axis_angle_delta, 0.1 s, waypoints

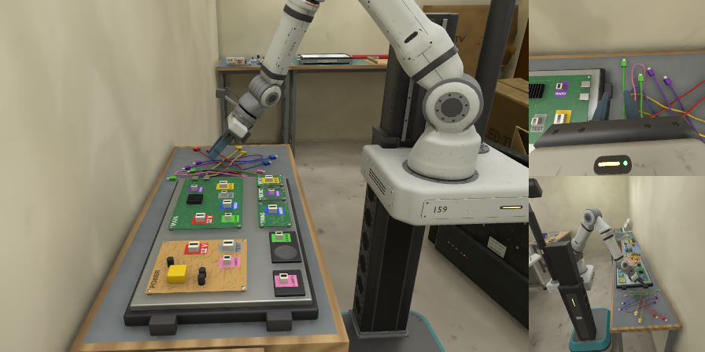R -142 -545 89, 4 -65 -76, -100 -6 0, 24. Base. Camera 873 -448 468, -91 4 -41, 5 100 -1

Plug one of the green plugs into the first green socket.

position: -2.2 -2.2 -1.0; rotation: -0.49 0.07 -0.87 3.4
base: 0.0 0.0 0.0
